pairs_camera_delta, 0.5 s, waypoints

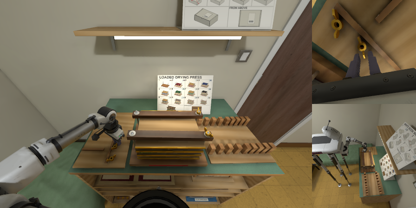R -227 224 642, 0 78 62, -84 -33 42, 20. Base. Head 0 39. Camera 613, 0 -78 -63

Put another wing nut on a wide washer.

position x=+0 y=+1 z=+1 rotation rx=+0.1 ry=-0.1 rz=+0.0 grip=-20
